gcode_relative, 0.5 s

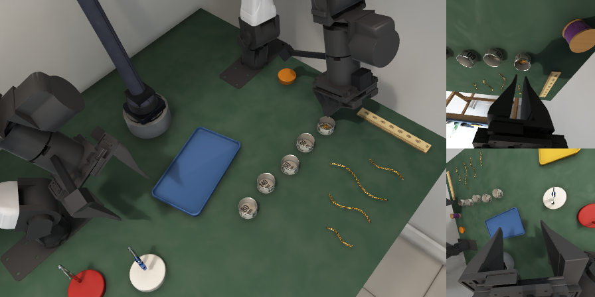R 201 -176 998, 39 35 -85, 8 -94 -34, 75. L 313 233 913, 33 -9 -94, 19 98 -3, 15. Camera 522 -253 1526, -42 37 -83, 73 68 -7

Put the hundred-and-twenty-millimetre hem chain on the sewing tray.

T2 G91 G1 X-1.0 Y-1.0 Z-4.6 A1.3 B-0.9 C-1.6 S14.5
